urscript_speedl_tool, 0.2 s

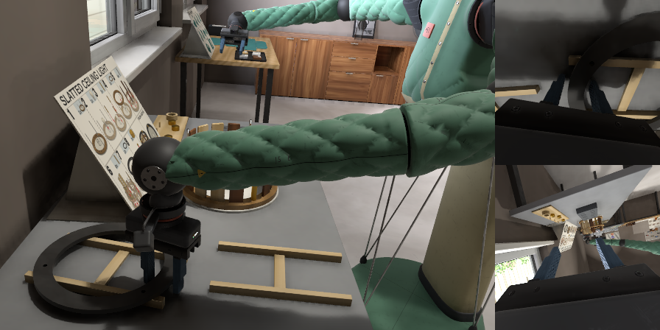R -43 286 1739, -8 42 -90, 100 -1 -9, 66. L -104 479 580, 0 100 0, -93 0 36, 45. Camera 1259, 3 41 91, 100 -8 0

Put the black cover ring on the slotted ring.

speedl(in_tool([0.000, 0.000, 0.000, 0.00, 0.00, 0.00]), a=5) # right
rq_move(101) # right
speedl(in_tool([0.000, 0.000, 0.000, 0.00, 0.00, 0.00]), a=5) # left
rq_move(220) # left
